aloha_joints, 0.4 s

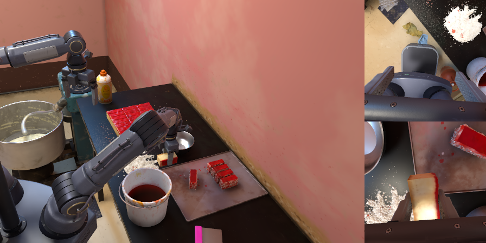R joints 39 33 32 89 -41 64 53, 484 -370 84, 0 0 -100, -71 -70 0, 42. L joints -52 29 -5 67 -11 99 47, 375 -44 362, 0 0 -100, 0 -100 0, 110. Torso joints 506. Camera -533 -733 1039, 78 24 -57, 34 -94 7
[-0.904, 0.506, -0.091, 1.169, -0.194, 1.724, 0.814, 1.00, 0.675, 0.572, 0.555, 1.560, -0.715, 1.114, 0.923, 0.38, 0.506]

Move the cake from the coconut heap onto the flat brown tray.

[-0.904, 0.505, -0.091, 1.170, -0.195, 1.724, 0.813, 1.00, 0.729, 0.597, 0.536, 1.477, -0.708, 1.136, 0.811, 0.38, 0.506]
